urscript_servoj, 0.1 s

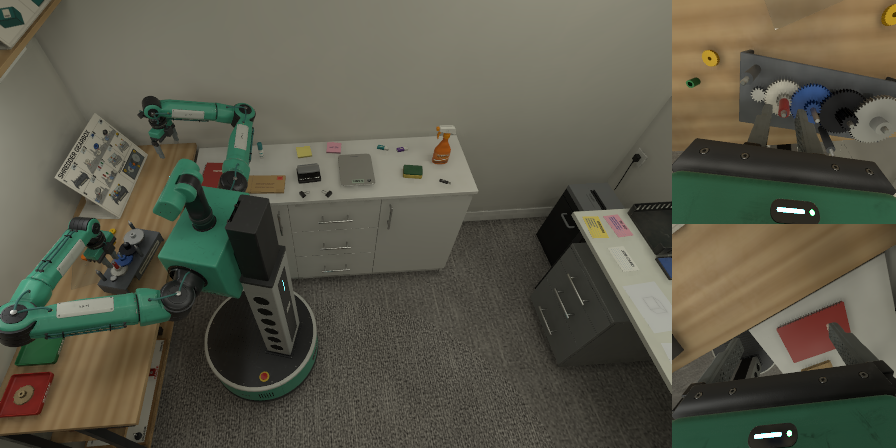R joints 114 79 -90 111 -77 110 -141, 457 -463 214, 1 0 -100, -8 -100 0, 110. L joints 116 34 -103 121 109 -81 84, 447 95 132, 0 0 -100, 1 -100 0, 30. Torso joints 519. Base. Camera -552 720 1406, 13 -60 -79, -98 -20 0
servoj([1.9966, 1.3809, -1.5650, 1.9341, -1.3389, 1.9279, -2.4695]) # right
rq_move(0) # right
servoj([2.0235, 0.5920, -1.8032, 2.1149, 1.9018, -1.4101, 1.4601]) # left
rq_move(186) # left
set_torso([0.519])
set_base([0.000, 0.000, 0.0000])

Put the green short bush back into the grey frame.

servoj([1.9972, 1.3800, -1.5647, 1.9352, -1.3383, 1.9284, -2.4674]) # right
servoj([2.0608, 0.6435, -1.7703, 2.1192, 1.9515, -1.4627, 1.4225]) # left
set_base([0.000, 0.000, 0.0001])
